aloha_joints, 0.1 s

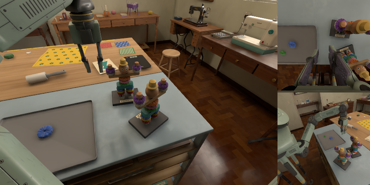R joints -39 122 72 85 58 108 -47, 690 -103 1100, 0 0 -100, -18 -98 0, 30. Torso joints 599. Base. Camera 231 -41 1338, 67 -37 -64, -48 -88 0
[-0.674, 2.125, 1.252, 1.483, 1.016, 1.891, -0.814, 0.25, 0.599, 0.000, 0.000, 0.000]

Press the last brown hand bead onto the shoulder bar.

done
